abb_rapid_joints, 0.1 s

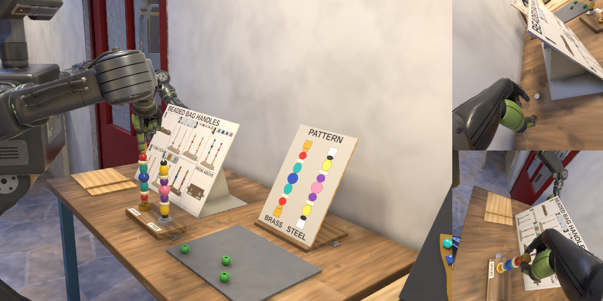R joints 110 30 -99 123 100 -45 9, 324 38 220, 0 0 -100, 11 99 0, 8, tips 14 30 124, 15 62 125, 7 45 63, -10 42 56, -22 41 51. L joints 90 82 -96 70 126 -67 -60, 446 518 137, -5 -7 -100, -75 66 -1, 20, tips 15 -23 124, 15 -72 125, 6 -43 74, -10 -40 67, -22 -39 60. Torso joints 381. Base. Camera 365 -1178 547, 15 95 -27, 99 -16 2
T_ROB_R: MoveAbsJ [109.5,29.8,-98.9,122.5,99.6,-45.3,8.9], vmax, fine, tool0;
T_ROB_R: g_MoveTo 8.1;
T_ROB_R: Set_thumb [14.2,30.1,124.2];
T_ROB_R: Set_index [15.3,61.8,125.2];
T_ROB_R: Set_middle [6.8,44.7,63.0];
T_ROB_R: Set_ring [-10.2,41.5,56.2];
T_ROB_R: Set_little [-21.7,41.3,51.1];
T_ROB_L: MoveAbsJ [90.0,81.9,-95.7,70.2,126.5,-67.2,-60.2], vmax, fine, tool0;
T_ROB_L: g_MoveTo 19.8;
T_ROB_L: Set_thumb [15.2,-22.5,124.3];
T_ROB_L: Set_index [15.5,-71.6,125.1];
T_ROB_L: Set_middle [6.0,-43.2,74.4];
T_ROB_L: Set_ring [-9.9,-40.1,66.6];
T_ROB_L: Set_little [-21.6,-39.4,59.7];
Set_torso [381.5];
Set_base [0.0,0.0,0.0];

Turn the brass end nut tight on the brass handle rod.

T_ROB_R: MoveAbsJ [115.2,28.3,-102.8,127.9,84.1,-45.6,40.6], vmax, fine, tool0;
T_ROB_R: g_MoveTo 0.0;
T_ROB_R: Set_thumb [17.1,45.1,120.2];
T_ROB_R: Set_index [17.3,48.4,121.0];
T_ROB_R: Set_middle [6.8,45.4,62.5];
T_ROB_R: Set_ring [-10.1,43.0,55.6];
T_ROB_R: Set_little [-21.3,41.3,51.0];
T_ROB_L: MoveAbsJ [90.0,81.8,-95.7,70.2,126.4,-67.2,-60.2], vmax, fine, tool0;
T_ROB_L: g_MoveTo 19.2;
T_ROB_L: Set_thumb [15.2,-23.6,123.9];
T_ROB_L: Set_index [15.4,-71.5,125.0];
T_ROB_L: Set_middle [5.7,-43.2,74.1];
T_ROB_L: Set_ring [-9.9,-40.8,66.3];
T_ROB_L: Set_little [-21.5,-39.5,59.7];
Set_base [0.1,0.0,0.0];
